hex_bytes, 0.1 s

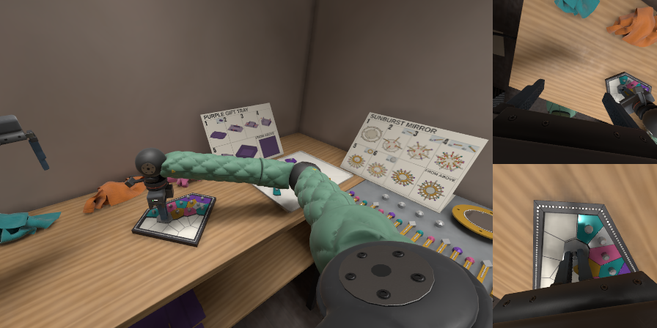R -285 520 560, 0 100 -1, -20 1 98, 11. L -530 257 403, 0 100 0, 68 0 74, 110. Base. Camera 552, 0 49 87, 100 -1 0

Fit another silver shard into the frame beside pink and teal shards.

7F880480E800800800FED800800800800800800000800800800
